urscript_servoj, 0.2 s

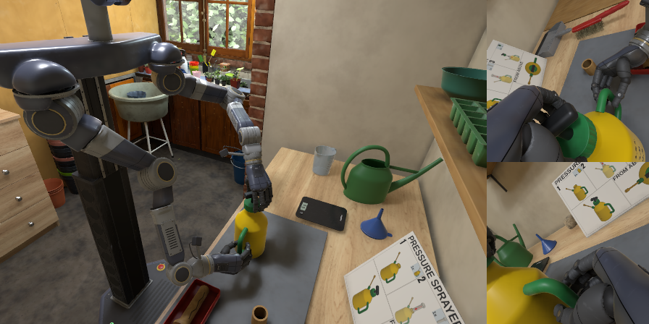R joints -40 42 125 45 22 -80 -59, 493 26 125, 0 98 -21, 100 0 0, 18, tips 15 30 124, 21 64 125, 4 63 125, -13 64 121, -28 66 109. L joints 54 66 -102 97 63 -45 2, 485 124 242, 0 1 -100, -69 73 1, 57, tips 16 -12 124, 21 -85 125, 3 -84 125, -13 -79 122, -28 -80 109. Torso joints 752. Base. Camera 735 -578 855, -33 79 -51, 91 42 5
servoj([-0.7054, 0.7385, 2.1860, 0.7928, 0.3908, -1.3925, -1.0382]) # right
rq_move(207) # right
set_thumb([0.015, 0.030, 0.124]) # right
set_index([0.021, 0.064, 0.125]) # right
set_middle([0.004, 0.063, 0.125]) # right
set_ring([-0.013, 0.064, 0.121]) # right
set_little([-0.028, 0.066, 0.109]) # right
servoj([0.9417, 1.1602, -1.7852, 1.6961, 1.1046, -0.7895, 0.0283]) # left
rq_move(104) # left
set_thumb([0.016, -0.012, 0.124]) # left
set_index([0.021, -0.085, 0.125]) # left
set_middle([0.003, -0.084, 0.125]) # left
set_ring([-0.013, -0.079, 0.122]) # left
set_little([-0.028, -0.080, 0.109]) # left
set_torso([0.752])
set_base([0.000, 0.000, 0.0000])

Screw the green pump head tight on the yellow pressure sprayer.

servoj([-0.7075, 0.7394, 2.1870, 0.7953, 0.3910, -1.3929, -1.0379]) # right
servoj([0.9028, 1.1971, -1.7611, 1.5635, 1.5079, -0.8145, -0.5464]) # left
rq_move(144) # left
set_thumb([0.016, -0.033, 0.121]) # left
set_index([0.020, -0.071, 0.124]) # left
set_middle([0.004, -0.076, 0.124]) # left
set_base([0.000, 0.000, 0.0001])
